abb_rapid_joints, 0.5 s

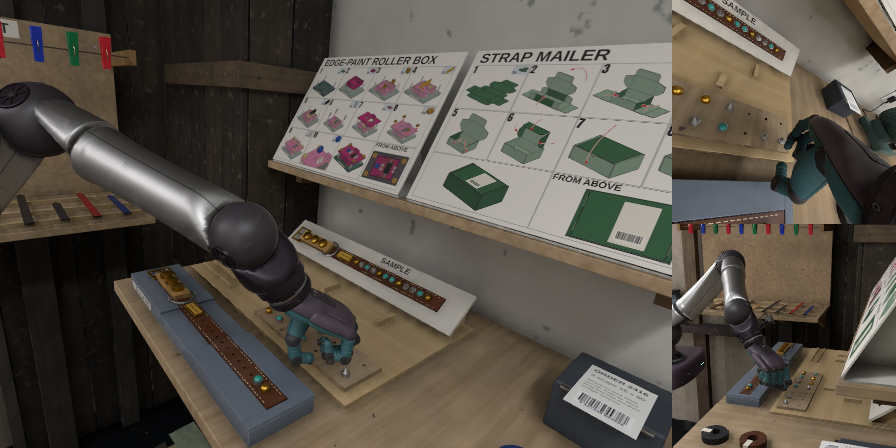R joints -16 45 -73 96 -103 -49 123, 541 -277 44, 0 0 -100, 90 -43 0, 10, tips 18 29 106, 18 65 107, 6 44 74, -10 41 63, -22 40 58. Torso joints 566. Base. Camera 207 -605 402, 69 66 -30, 71 -70 8
MoveAbsJ [-15.6,45.1,-73.4,96.1,-103.4,-49.4,122.6], vmax, fine, tool0;
g_MoveTo 10.4;
Set_thumb [17.9,28.9,106.5];
Set_index [17.8,65.0,107.3];
Set_middle [6.3,43.6,73.7];
Set_ring [-10.1,40.7,62.8];
Set_little [-22.0,40.0,57.7];
Set_torso [566.1];
Set_base [0.0,0.0,0.0];

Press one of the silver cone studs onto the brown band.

MoveAbsJ [-9.7,50.7,-69.3,88.0,-100.8,-49.7,125.2], vmax, fine, tool0;
g_MoveTo 10.5;
Set_thumb [17.8,29.0,106.5];
Set_index [17.4,64.3,107.1];
Set_middle [6.3,43.8,74.2];
Set_ring [-10.1,40.7,65.9];
Set_little [-20.7,38.7,59.7];
